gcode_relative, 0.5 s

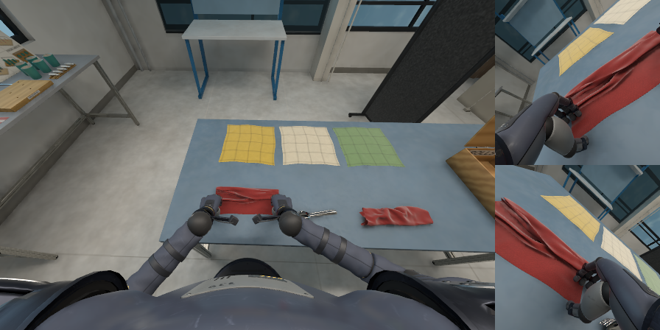R 384 -118 16, 5 0 -100, 100 -2 5, 38, tips 15 20 124, 21 73 125, 4 74 125, -13 74 121, -27 76 110. L 384 128 16, 5 0 -100, -100 2 -5, 38, tips 14 -21 124, 21 -73 126, 4 -73 125, -13 -74 122, -28 -75 109. Base. Head 0 54. Camera 121 0 716, 58 0 -81, 0 -100 0

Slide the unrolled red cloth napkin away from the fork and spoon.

T1 G91 G1 X3.4 Y-0.2 Z-0.5 A0.0 B-1.0 C0.1 S23.8
T1 M100 (thumb) 0.7 7.2 -0.5
T1 M100 (index) 0.0 -4.8 -0.8
T1 M100 (middle) 0.0 -2.1 -1.0
T1 M100 (ring) 0.0 -6.3 0.0
T1 M100 (little) -0.1 -6.1 0.0
T2 G91 G1 X3.4 Y0.2 Z0.3 A0.3 B-0.6 C-0.1 S23.3
T2 M100 (thumb) -0.3 -6.8 -0.6
T2 M100 (index) -0.3 4.8 -0.8
T2 M100 (middle) 0.0 2.9 -0.8
T2 M100 (ring) 0.0 6.5 0.0
T2 M100 (little) -0.1 6.3 0.0
